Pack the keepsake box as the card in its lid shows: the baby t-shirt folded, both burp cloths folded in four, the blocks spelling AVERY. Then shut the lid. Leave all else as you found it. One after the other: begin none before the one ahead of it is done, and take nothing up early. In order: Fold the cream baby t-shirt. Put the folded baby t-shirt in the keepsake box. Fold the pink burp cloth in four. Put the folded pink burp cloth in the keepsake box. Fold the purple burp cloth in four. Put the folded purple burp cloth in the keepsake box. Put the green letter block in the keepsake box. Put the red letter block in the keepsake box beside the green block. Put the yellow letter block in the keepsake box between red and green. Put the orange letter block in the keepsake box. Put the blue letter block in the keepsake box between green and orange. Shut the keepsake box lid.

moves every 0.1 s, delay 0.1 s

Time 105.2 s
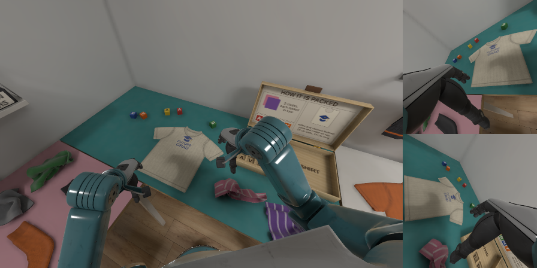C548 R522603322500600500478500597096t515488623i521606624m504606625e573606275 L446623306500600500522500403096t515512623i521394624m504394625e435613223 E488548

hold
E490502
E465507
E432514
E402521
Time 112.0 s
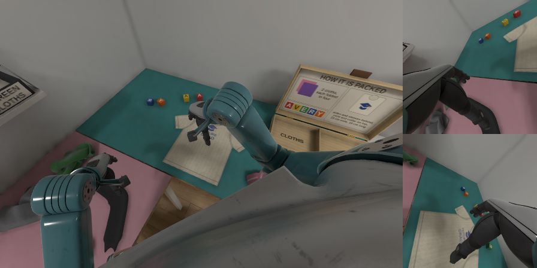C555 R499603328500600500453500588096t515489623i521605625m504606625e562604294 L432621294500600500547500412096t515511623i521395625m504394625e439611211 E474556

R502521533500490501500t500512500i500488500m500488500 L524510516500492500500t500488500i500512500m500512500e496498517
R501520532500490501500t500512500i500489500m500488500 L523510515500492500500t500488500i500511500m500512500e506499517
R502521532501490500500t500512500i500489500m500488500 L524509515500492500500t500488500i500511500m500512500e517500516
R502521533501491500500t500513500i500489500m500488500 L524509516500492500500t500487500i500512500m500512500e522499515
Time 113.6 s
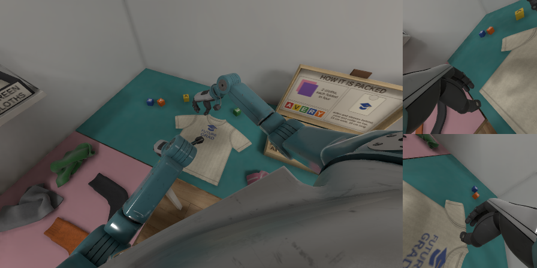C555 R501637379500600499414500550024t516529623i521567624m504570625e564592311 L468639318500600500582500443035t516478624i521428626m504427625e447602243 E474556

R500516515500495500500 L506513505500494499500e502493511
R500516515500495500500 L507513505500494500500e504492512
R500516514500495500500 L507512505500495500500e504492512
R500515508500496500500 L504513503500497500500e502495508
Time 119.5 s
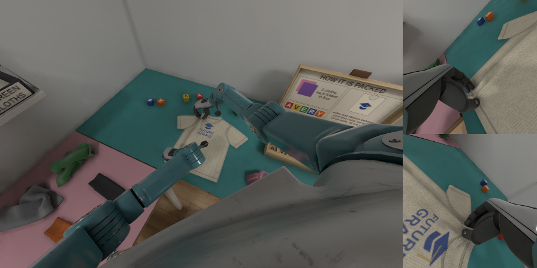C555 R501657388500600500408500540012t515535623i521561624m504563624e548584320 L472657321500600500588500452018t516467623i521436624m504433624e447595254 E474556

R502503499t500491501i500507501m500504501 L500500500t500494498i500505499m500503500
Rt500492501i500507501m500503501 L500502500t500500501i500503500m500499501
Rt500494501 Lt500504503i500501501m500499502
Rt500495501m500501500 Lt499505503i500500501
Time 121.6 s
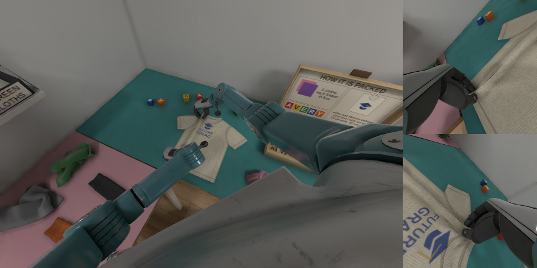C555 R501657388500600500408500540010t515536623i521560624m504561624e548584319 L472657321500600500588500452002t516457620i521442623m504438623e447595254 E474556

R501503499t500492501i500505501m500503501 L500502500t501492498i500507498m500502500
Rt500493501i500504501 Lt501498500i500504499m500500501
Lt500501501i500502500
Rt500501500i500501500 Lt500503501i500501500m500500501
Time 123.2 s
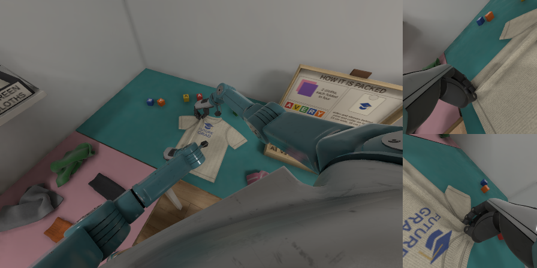C555 R501657388500600500408500540000t515545621i527553623m505557624e548584319 L472657321500600500588500452000t516458622i520443624m504443623e447595254 E474556

R501503500t505529483i492482491m500487495 L499503499t505468481m500510495
Rt507529483i496479489 Lt505467481i500525488m500511495
Ri498478489
Rt507530483i497478489 Lt504467480i498525488
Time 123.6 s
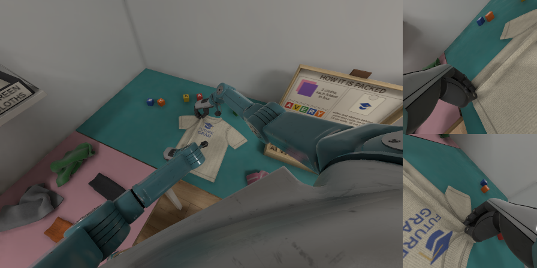C555 R501657388500600500408500540000t513545621i522555624m504557624e548584320 L472657321500600500588500452000t516458622i521443624m504444624e447595254 E474556

R501503500m501487494 L499502500t505466480
Rt508530482i498477488 Li499526487m501511495
Rt508531482m501486494 L499503499
hold
R501503500
Ri497476488 L500503500
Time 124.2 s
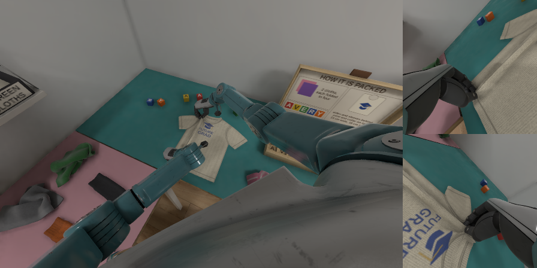C555 R501657388500600500408500540000t512545621i522555624m504557625e548584319 L472657321500600500588500452000t517458623i522443625m506445624e447595254 E474556

Lm499511494
R501501500m501485493 L500501500
R502497500t508532481i497476487 L500497500
R502493500t508533481 L500492500t504465480e494497504
R501489500 L500489500m501508496e492495506
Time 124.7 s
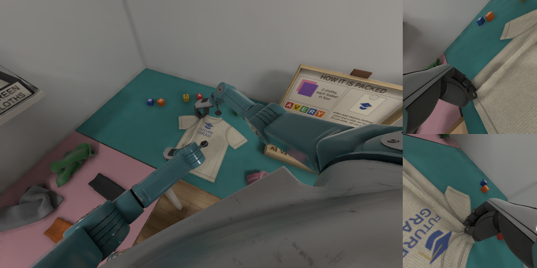C556 R501656387500600500408500540000t512545622i522554625m503556625e549585319 L472656321500600500588500452000t517457622i522443625m504450621e447595254 E474556

R501486501500501500500 L500486500t504466480i497527487e491494507
R504481500 L502481500500503500500e488492508
R507476499500501500500 L504476500500505500500i497528486e486489510
R508474499 L505475499499506500500t504467480e486487511
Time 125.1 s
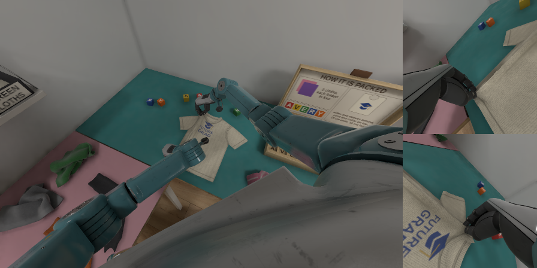C556 R502649387500600500409500541000t512545622i522554625m503556625e554587318 L473649321500600500586500450000t517454622i522442626m505452621e443593257 E474556

R508475498500501500500 L504475499499506500500m500505498e487486512
R508475499500502500500t508533480 L504475500500506500500e488485513
R508475499 L505475500500506500500e490485512
R508475499500501500500 L505475500499505500500i497530485e491486511
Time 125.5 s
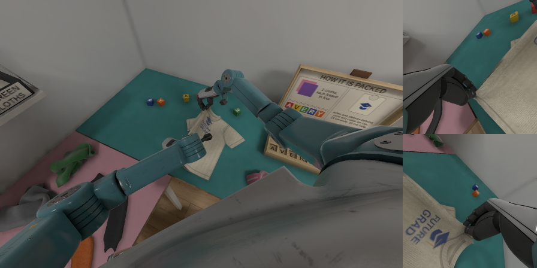C556 R506638387500600500410500543000t512545622i522554625m503556625e561587317 L475638321500600500581500442000t515448620i522445625m504453621e437587262 E474556

R506479499 L504479500499504500500t505475484e493488509
R504489500 L502489500500503500500e496493505
Lm501504498
L500500500
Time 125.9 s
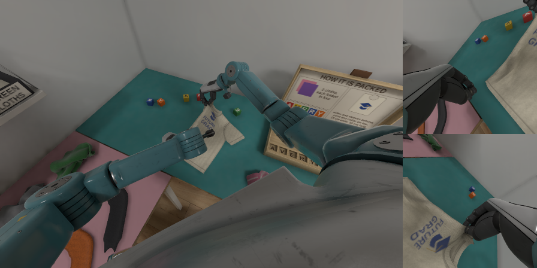C556 R508631387500600500410500543000t512545622i521554625m503556625e566586317 L476631320500600500578500438000t515446619i522446625m504453621e434582266 E474556

hold
R500500500 Lm500504498
Lt503478484i497525487m499503499
Lt502484489i498520491m499500501
L500501501t502488491i499516493m499498501
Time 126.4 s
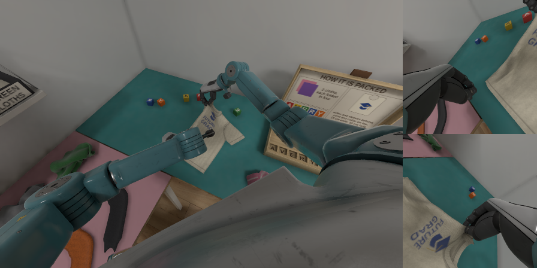C556 R508631387500600500410500543000t512545622i521554625m503556625e566586317 L476631320500600500578500438000t516446619i522445625m504454620e434582266 E474556

L499503505t501503498i502505498m500489504
L498506509500501500500t499527504i503488502m499476506
L497506511t498540505i498478503m499476505
L497506512t498537505i499478503m499478503
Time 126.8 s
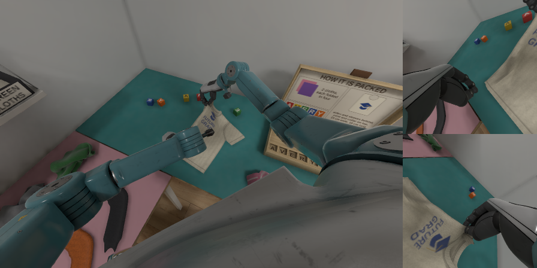C556 R508631387500600500410500543000t512545622i521554625m503556625e566586317 L475632322500600500578500437000t515450618i524445625m503446623e434582266 E474556

L498506511500501500500t500521501i499484500m501487500
L498507510t500508500i499492499
L498506510t501502501
L498506509t501500501i499500499
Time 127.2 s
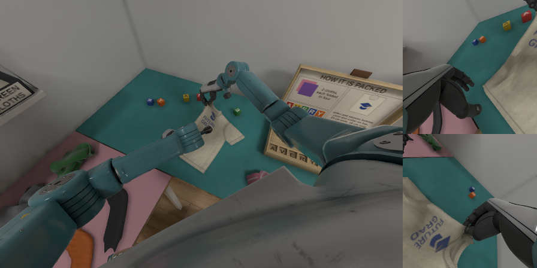C556 R508631387500600500410500543000t512545622i521554625m503556625e566586317 L474635327500600499577500436049t514486623i522421627m504423626e436581267 E474556

L498506509t501499501
L498506509
L498505508
L499505508
